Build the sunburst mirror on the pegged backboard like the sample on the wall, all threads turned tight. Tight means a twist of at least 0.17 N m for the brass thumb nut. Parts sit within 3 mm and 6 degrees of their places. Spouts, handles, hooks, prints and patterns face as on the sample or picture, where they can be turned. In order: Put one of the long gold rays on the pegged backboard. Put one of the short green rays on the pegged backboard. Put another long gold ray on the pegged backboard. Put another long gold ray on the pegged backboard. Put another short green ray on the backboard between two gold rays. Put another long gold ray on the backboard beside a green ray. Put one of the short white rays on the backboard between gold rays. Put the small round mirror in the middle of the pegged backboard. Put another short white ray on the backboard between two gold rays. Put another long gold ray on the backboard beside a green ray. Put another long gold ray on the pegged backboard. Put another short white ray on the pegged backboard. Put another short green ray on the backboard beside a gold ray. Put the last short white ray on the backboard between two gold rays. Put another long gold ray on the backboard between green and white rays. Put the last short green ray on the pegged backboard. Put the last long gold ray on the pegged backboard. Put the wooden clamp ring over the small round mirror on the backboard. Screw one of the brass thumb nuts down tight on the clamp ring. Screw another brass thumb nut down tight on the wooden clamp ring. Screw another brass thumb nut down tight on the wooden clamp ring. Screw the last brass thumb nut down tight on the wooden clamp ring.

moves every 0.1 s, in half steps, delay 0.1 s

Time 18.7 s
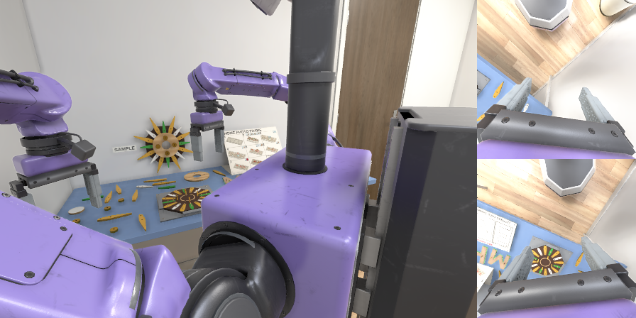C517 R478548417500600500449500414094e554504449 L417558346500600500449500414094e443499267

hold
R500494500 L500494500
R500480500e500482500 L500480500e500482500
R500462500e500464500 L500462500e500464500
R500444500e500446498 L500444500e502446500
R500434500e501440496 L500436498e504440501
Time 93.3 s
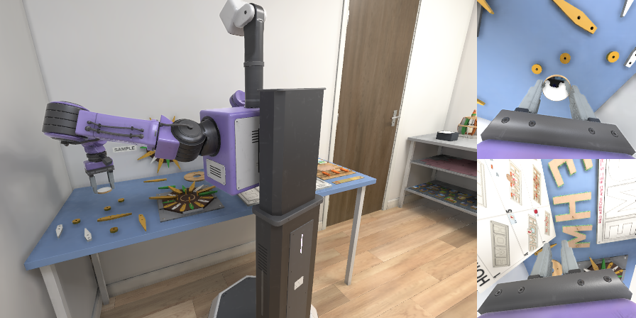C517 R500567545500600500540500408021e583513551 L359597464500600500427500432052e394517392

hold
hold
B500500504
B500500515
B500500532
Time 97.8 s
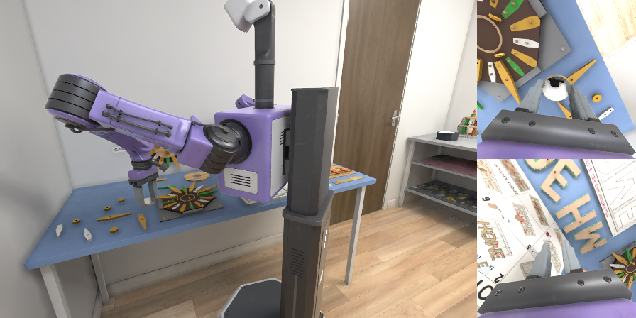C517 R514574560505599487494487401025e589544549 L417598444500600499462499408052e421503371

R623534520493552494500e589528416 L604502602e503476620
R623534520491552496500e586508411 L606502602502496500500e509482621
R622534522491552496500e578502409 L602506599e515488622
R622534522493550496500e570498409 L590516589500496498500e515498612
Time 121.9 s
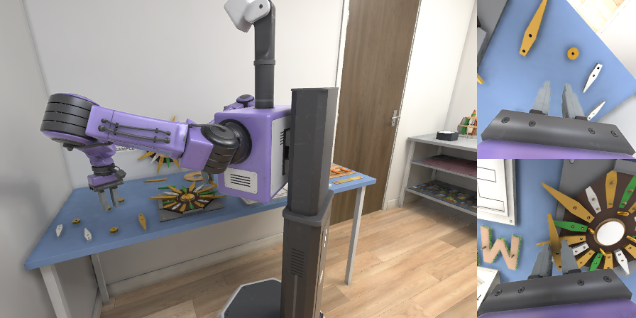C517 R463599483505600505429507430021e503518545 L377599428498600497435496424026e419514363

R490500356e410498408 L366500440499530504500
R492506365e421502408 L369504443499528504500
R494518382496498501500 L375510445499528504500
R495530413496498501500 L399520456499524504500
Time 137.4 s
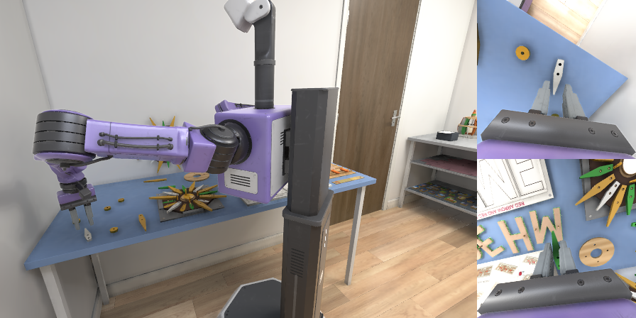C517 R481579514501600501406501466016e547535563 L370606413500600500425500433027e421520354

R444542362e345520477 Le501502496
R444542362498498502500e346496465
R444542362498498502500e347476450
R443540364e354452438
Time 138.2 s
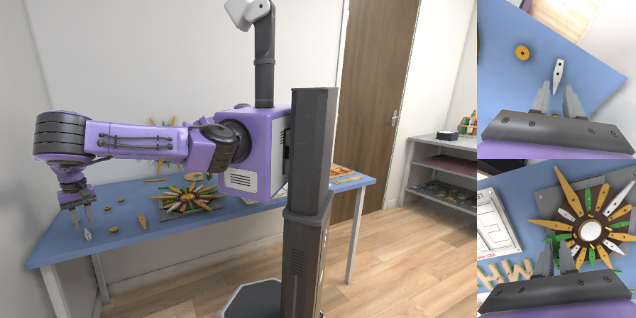C517 R463592470500600501407501463016e500526545 L370606413500600500425500433027e421520353

R444542368498498502500e401436366
R447548381498498502500e419450369
R457556402500498502500e438476387
R470556436500498502500
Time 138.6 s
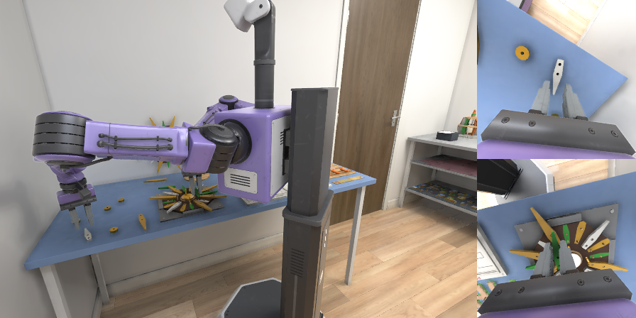C517 R454601449501600501408501462016e485518524 L370606412500600500425500433027e421520353

R483550467
R494534490
R498520498
hold
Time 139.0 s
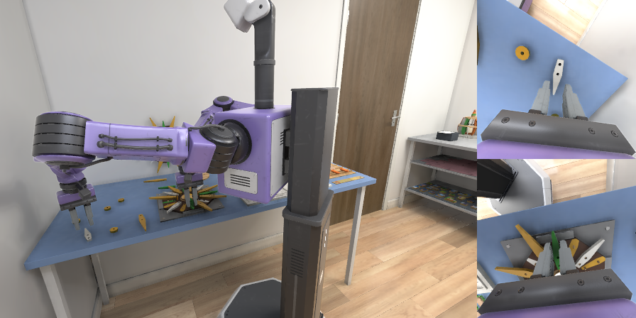C517 R453606447500600500408500461016e482520518 L370606413500600500425500433027e421520353

R500504500
hold
hold
hold
hold
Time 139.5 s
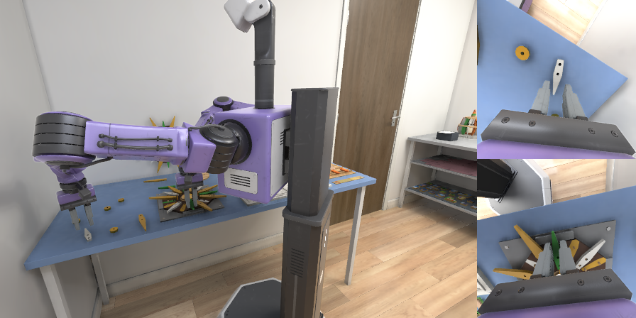C517 R452607446500600500408500461016e482520518 L370606413500600500425500433027e421520353

R502502500 L500510500
R502506500 L502520500
R502508500500498500500 L502532502
R502510500 L502536502
R500512500 L500532502
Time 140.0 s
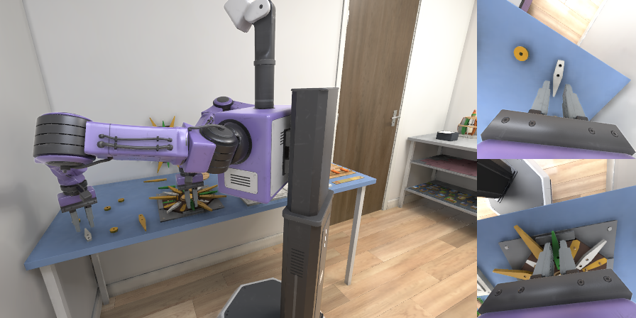C517 R453608447500600500408500461016e482520518 L370610413500600500425500433027e420521355

R500514500 L500526500
R500512500 L500516500
hold
hold
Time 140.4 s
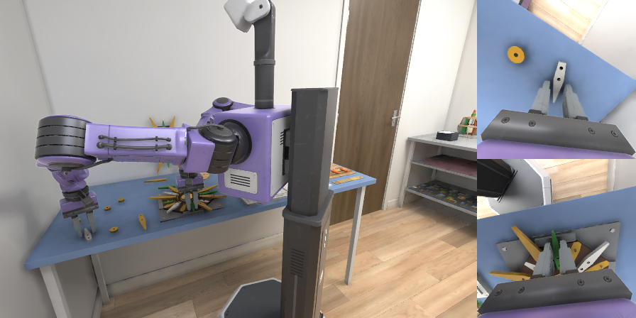C517 R453609447500600500408500461016e482521518 L370613413500600500425500433027e420522355

hold
hold
L500500500500500500473
hold
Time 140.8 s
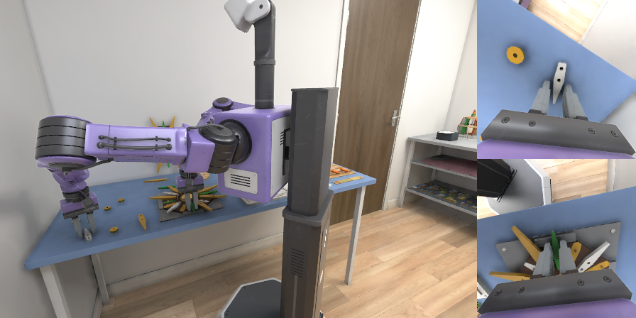C517 R453609447500600500408500461016e482521518 L370613413500600500425500433016e420522355

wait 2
L500490500
L500474500
L500458500
L500448500e509486486
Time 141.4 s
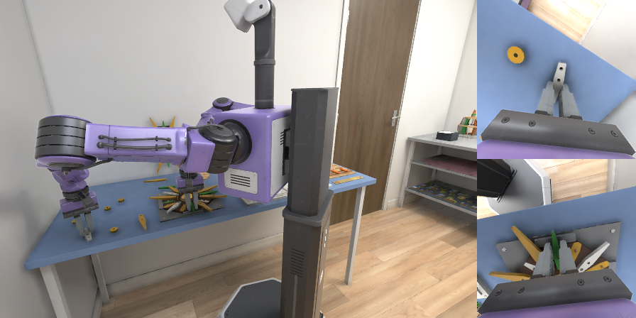C517 R453609447500600500408500461016e482521518 L370610413500600500425500433015e420521355

L500456500e507494487
L500470500e504496493
hold
hold
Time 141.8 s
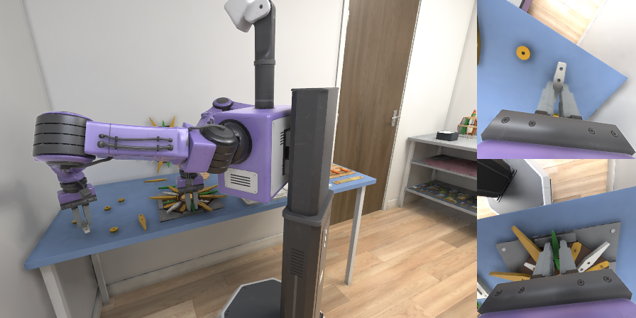C517 R453609447500600500408500461016e482521518 L370604413500600500425500433015e421520353

hold
R500502500500500500510 L502484500500512500500
R500498500500500500505 L507470504500522500500
R500484500e503498505 L524466512500536500500
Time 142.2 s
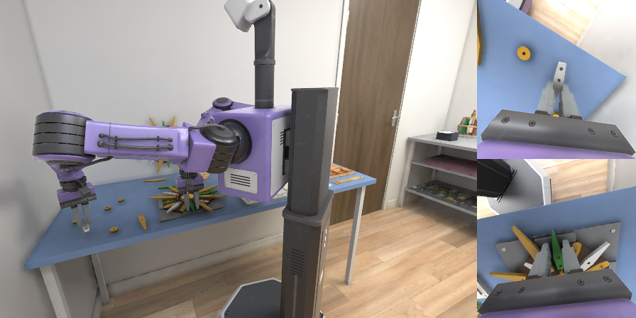C517 R453609447500600500408500461021e481521518 L370602413500600500421500439015e421519353

R501468504 L542474522500544500500
R499446524 L559488530500550500500
R494438554e532464548 L564494533500550500500
R490448590e546478576 L569498532500550500500
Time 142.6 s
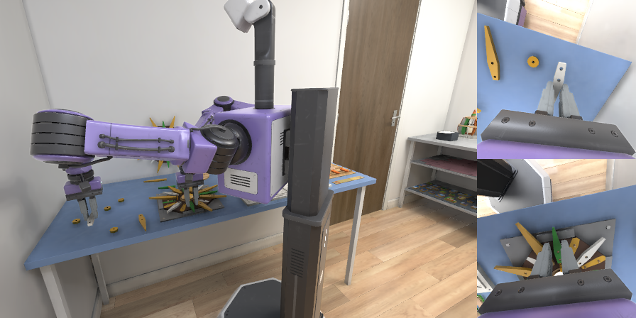C517 R452601451500600500408500461021e484517521 L379599417499600500408500462015e423519350

R485468618 L569500532500550500500
R484486634 L569500532500552500500
R482494640e568508589 L568500534500552498500
R482496640e571512584 L567500532500550498500
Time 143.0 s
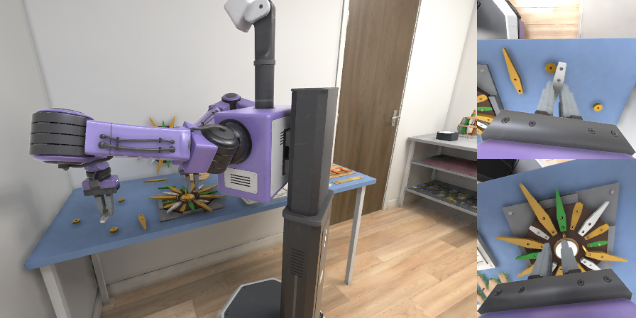C517 R450598469500600500408499461021e494516536 L389599422499600500401499486015e423518350

R484496640e574516579 L567500532500550498500
R484496642e571512566 L567500532500550500500
R484496642e569512557 L568500534500550500500
R482496640e566514550 L569500532500550500500
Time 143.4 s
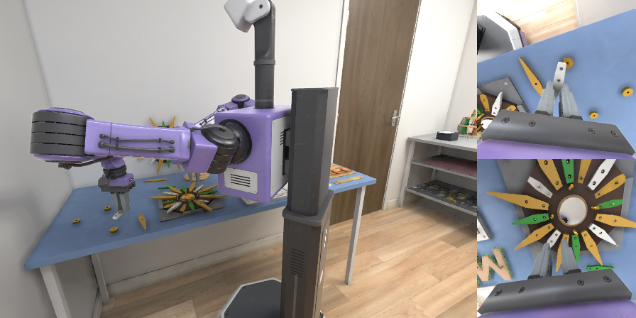C517 R447598492500600500408500461021e506519548 L400599427500600500401500514015e423518351

R482496640e562514543 L569500532500550500500
R483496636e555514535 L567500532500550500500
R484496630e551514530 L567500532500552500500
R488498606e536514521 L567500532500552500500
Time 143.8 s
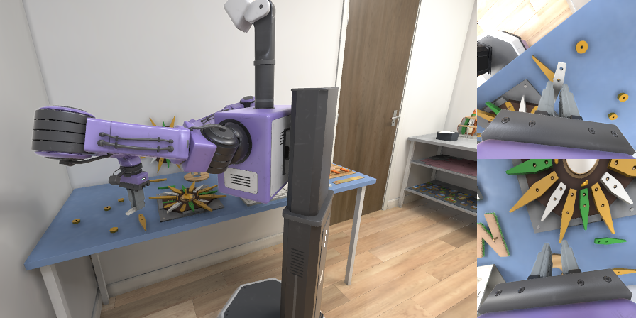C517 R444597514500600500408500461021e515521554 L410599432500600500409499542015e422517354

R490498578 L569500532500552498500
R494498544 L568500534500550498500e487500530
L567500532500550498500e487502532
L567500532500550500500
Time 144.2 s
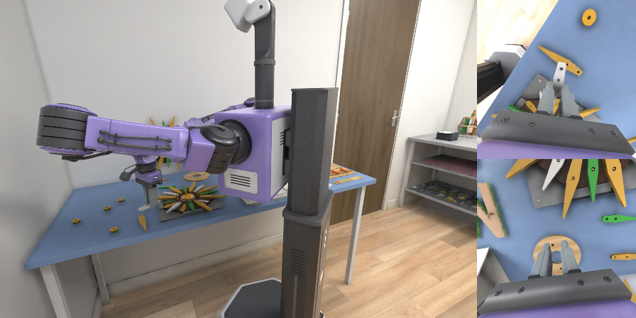C517 R443597524500600500408500461021e519522556 L423599438500600500427500568015e420517358

R500500502 L567500532500550500500
L569500532500550500500
L568500534500550500500
L569498532500550500500
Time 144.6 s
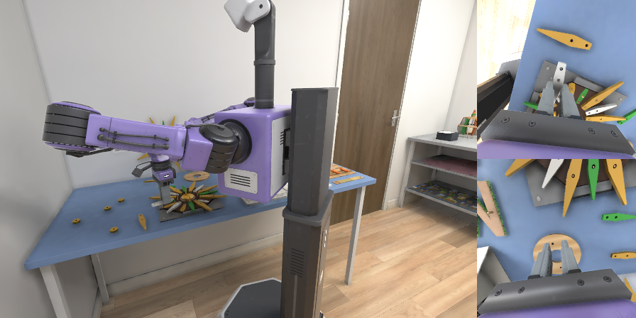C517 R443597525500600500408500461021e519522556 L434599444500600500449500586015e418516366

L567500532500550498500
L569500532500552498500e490500553
L567500532500552498500e490506553
L569500532502552500500e491506555
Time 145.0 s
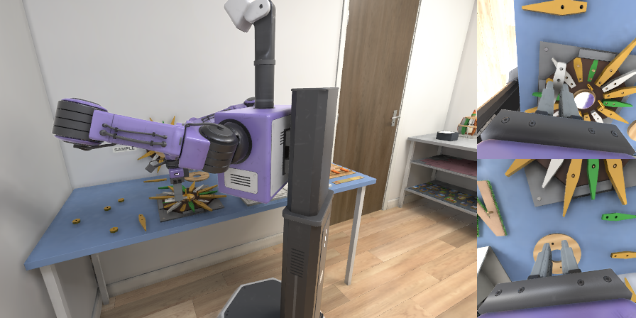C517 R443597525500600500408500461021e519522556 L443599448500600500472500596015e416515375

L567500532502550500500e494504560
L569500532500550500500e495502565
L567500532500550500500
L569500532500550498500
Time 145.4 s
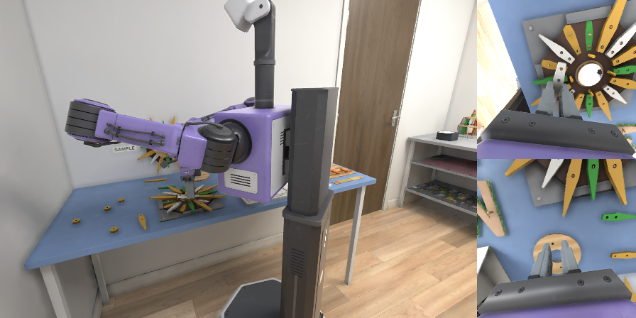C517 R443597525500600500408500461021e519522556 L454599453500600500500500600015e415515385

L567500532500550498500
L563512531500550498500
L553524527500548500500e502526562
L537534519500536500500
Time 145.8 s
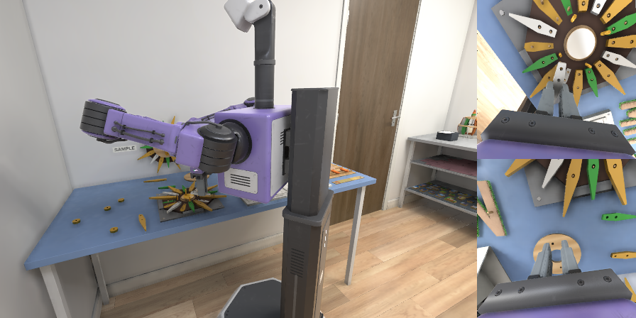C517 R443597525500600500408500461021e519522556 L465602459500600499531501595015e416517396

L519538508
L506528501
L500518498
L500508500502500500500
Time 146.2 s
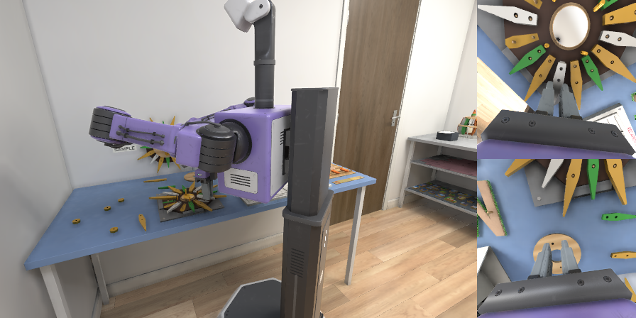C517 R443597525500600500408500461021e519522556 L467606459500600499537500593015e416521400

hold
hold
hold
L500502500
L502506502
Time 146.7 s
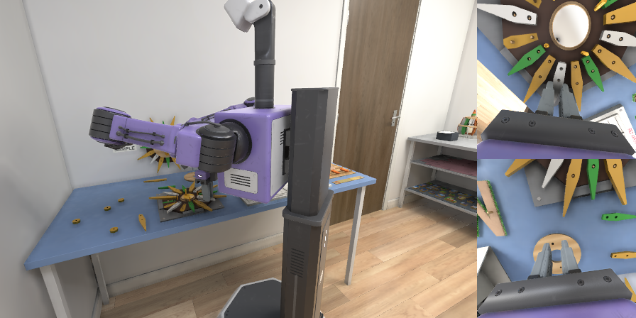C517 R443597525500600500408500461021e519522556 L467606459500600500537500593015e416521400

L502510502
L500512502
L500512500
L500514500
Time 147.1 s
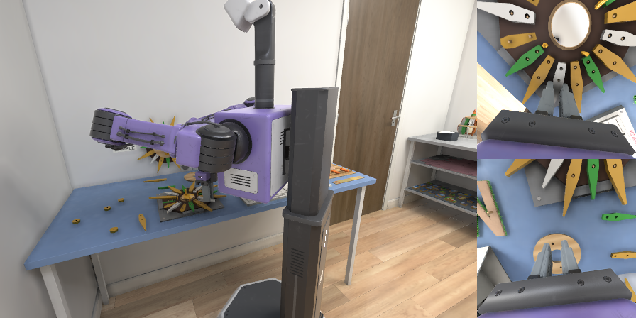C517 R443597525500600500408500461021e519522556 L467608460500600500537500593015e416522401

hold
hold
L500502500
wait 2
L500502500500500500510
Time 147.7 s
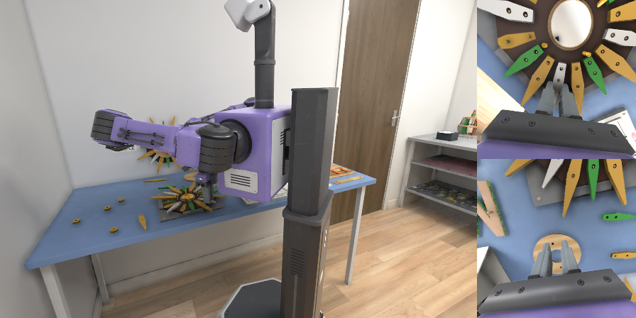C517 R443597525500600500408500461021e519522556 L467609460500600500537500593015e416523401

L500502500500500500506
hold
hold
L500492500
L500480500
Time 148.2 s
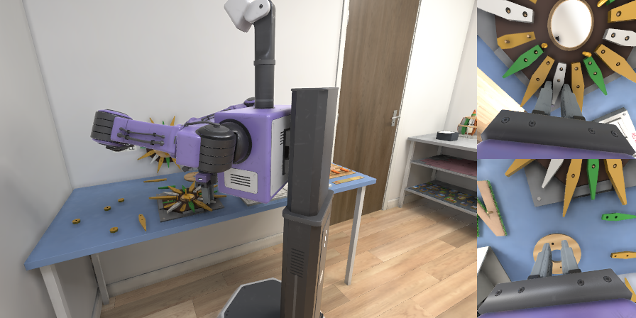C517 R443597525500600500408500461021e519522556 L467610460500600500537500593021e416523401

L493460496e500480482
L481440492e498470463
L457438482
L427450471
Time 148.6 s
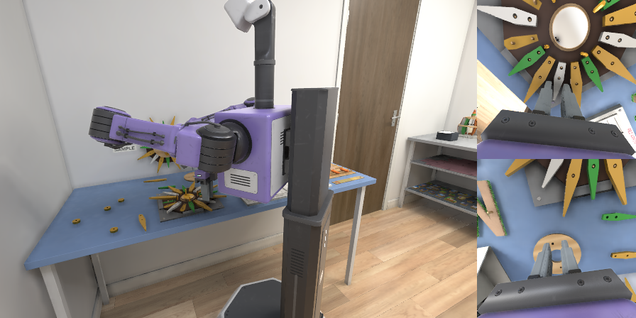C517 R443597525500600500408500461021e519522556 L465603459500600500537500593021e416519396

L406470464
L398482460e494508394
L412490463
L431492472
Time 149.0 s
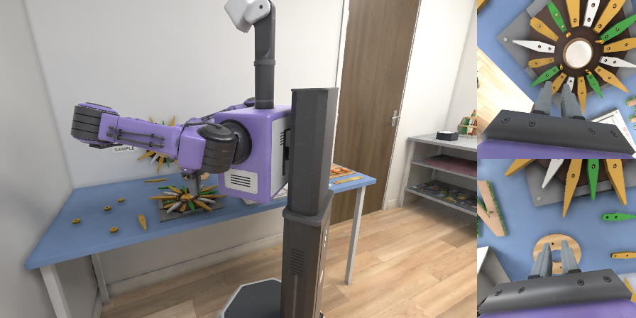C517 R443597525500600500408500461021e519522556 L451598454500600501537499593021e415519380

L455496481
hold
hold
hold
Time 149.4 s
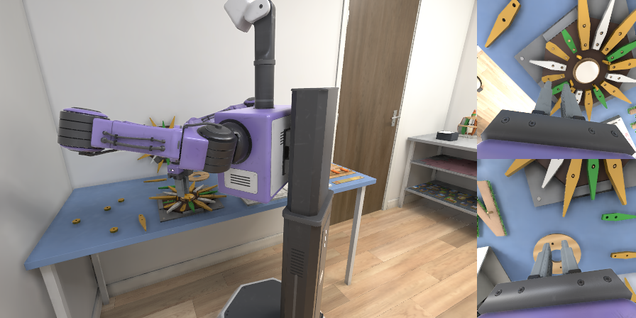C517 R443597525500600500408500461021e519522556 L444597451500600500537500593021e415519375

hold
B501500499
B504500489
B510500472
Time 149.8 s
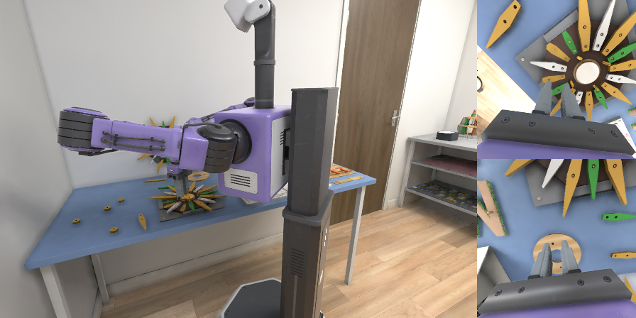C517 R444597526500600501407500462021e519522556 L443597452500600500538500592021e414519376

B517499453
R501502506498502500500 B522499442
B523499442
L500500502 B520499451
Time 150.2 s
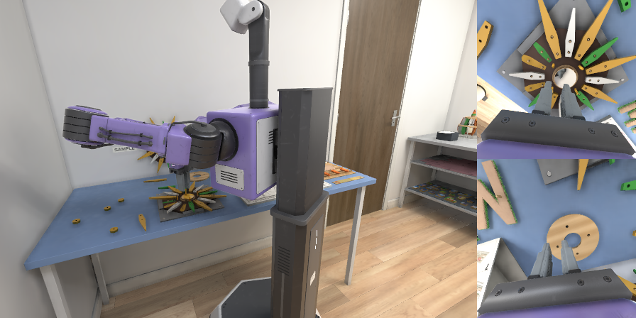C517 R454597545500600500402500478021e532522561 L441597471500600500552500585021e401519399

B514500466
hold
R499498494 L501498496 B501500506
B499500524
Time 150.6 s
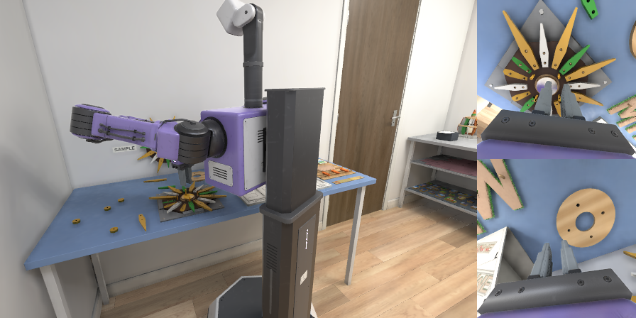C517 R456597548500600500402500482021e536522563 L441597476500600500555500583021e397519408

R497500495500498500500 B500500542
L498500498 B500500557
R496500499 B500500568
L499500496 B500500574
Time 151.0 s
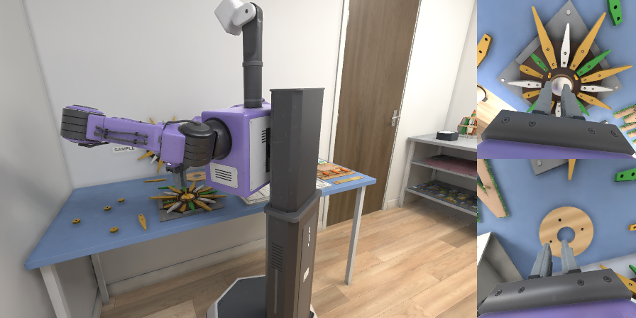C517 R440597537500600499406500467021e518522564 L436597463500600500543500590021e402519390

B500500574
B500500570
B500500561
B500500547
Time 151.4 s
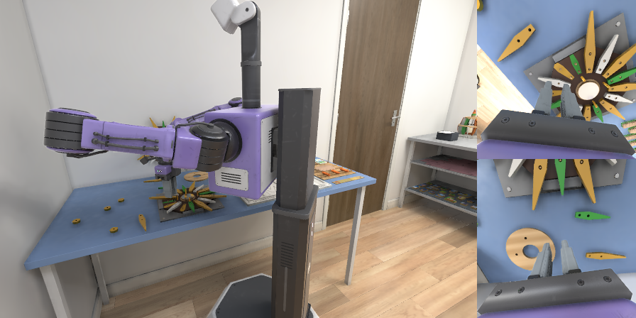C517 R421597517500600500415500448021e493522560 L432597444500600500523500597021e413519367

L502500502 B501500530
R502500502 B501500513
L501500504
R501502504 L499500504
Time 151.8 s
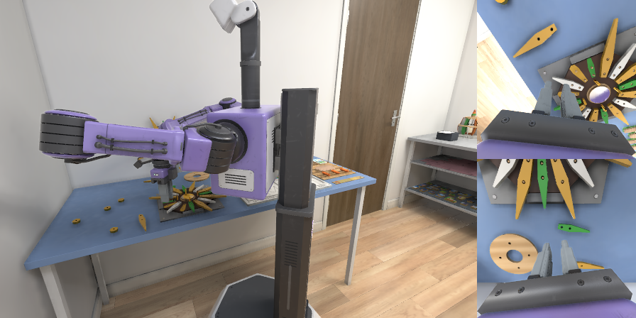C517 R417597514500600500417500444021e486522558 L431597441500600500519500598021e417519361

hold
hold
hold
R495502495500486500500 L495500497500484500500
